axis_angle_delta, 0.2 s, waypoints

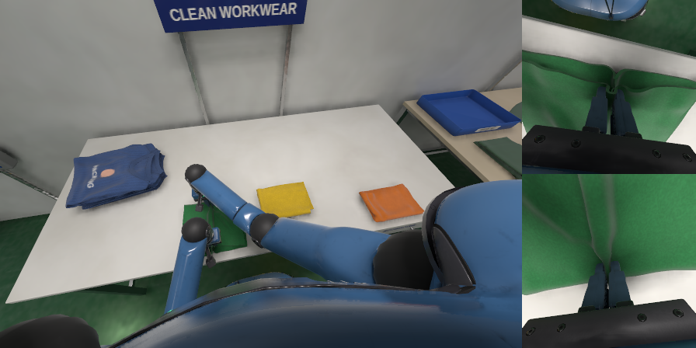R 511 132 839, 0 0 -100, -1 100 0, 8. L 332 133 840, 10 -1 -99, 0 100 -1, 12. Base. Head -12 55. Camera 98 -16 1597, 56 -12 -82, -21 -98 0

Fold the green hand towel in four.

right position: 0.3 -0.1 0.3; rotation: -0.93 0.36 -0.09 0.2; gripper: 0.6
left position: 0.3 0.0 0.3; rotation: 0.48 0.88 0.00 0.4; gripper: 0.6
base: 0.0 0.0 0.0
